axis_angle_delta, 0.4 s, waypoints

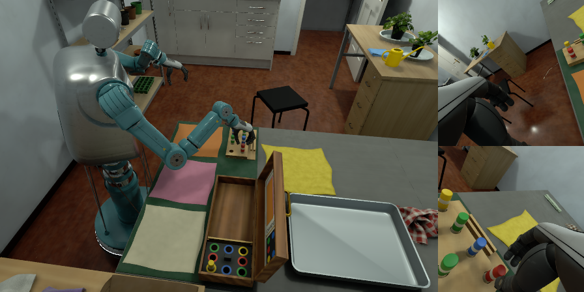R 576 -280 90, 0 0 -100, 95 -32 0, 29, tips 15 25 125, 21 68 125, 4 68 126. L 426 173 227, 9 0 -100, -100 4 -9, 70, tips 15 -4 125, 21 -89 126, 4 -89 125. Base. Camera 32 -1121 927, 34 68 -66, 90 -44 0

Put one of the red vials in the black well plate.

right position: 0.1 0.1 -2.1; rotation: 0.31 -0.95 0.07 0.3; gripper: 2.9; thumb: 0.0 0.0 0.0; index: 0.0 0.0 0.0; middle: 0.0 0.0 0.0
left position: 0.0 0.0 0.0; gripper: 7.0; thumb: 0.0 0.0 0.0; index: 0.0 0.0 -0.1; middle: 0.0 0.0 0.1
base: 0.0 0.0 0.0
